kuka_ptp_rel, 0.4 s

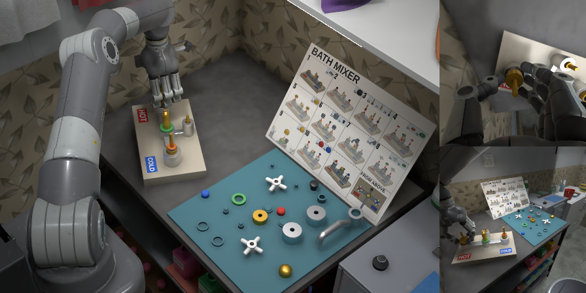R joints -51 72 -26 47 5 78 115, 621 489 98, 0 0 -100, -28 -96 1, 40, tips 0 -30 175, 30 23 176, 0 33 179, -30 23 176. Torso joints 878. Base. Camera -219 -719 1343, 47 53 -71, 75 -66 0

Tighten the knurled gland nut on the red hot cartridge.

PTP_REL {A1 2.20, A2 -1.58, A3 7.79, A4 0.95, A5 -8.90, A6 -2.27, A7 -39.08}
GRIP(45.9)
SET_thumb({thumb_x 0.0, thumb_y -1.9, thumb_z 0.0})
SET_index({index_x 0.0, index_y 5.8, index_z 1.2})
SET_middle({middle_x 0.0, middle_y -1.8, middle_z -1.1})
SET_ring({ring_x 0.0, ring_y 5.8, ring_z 1.2})
